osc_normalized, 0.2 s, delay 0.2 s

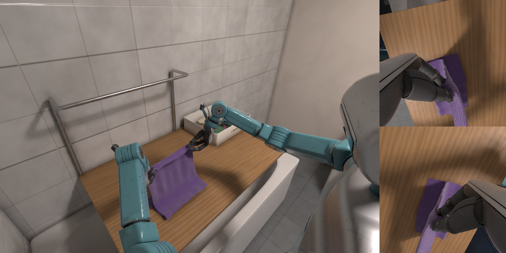R 650 -117 226, 43 78 -46, -22 -40 -89, 0, tips 13 37 126, 21 49 125, 4 50 126. L 656 108 227, 43 -78 -46, 22 -40 89, 0, tips 14 -42 126, 22 -54 126, 4 -51 127. Base. Camera 159 397 762, 60 -62 -51, -72 -69 -1

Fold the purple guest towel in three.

[0.083, 0.000, -0.074, -0.008, 0.000, -0.032, 1.00, 0.000, 0.000, 0.000, 0.000, 0.000, 0.000, 0.000, 0.000, 0.000, 0.086, 0.001, -0.074, 0.011, 0.004, 0.031, 0.99, 0.000, 0.000, 0.000, 0.000, 0.000, 0.000, 0.000, 0.000, 0.000, 0.000, 0.000, 0.000]
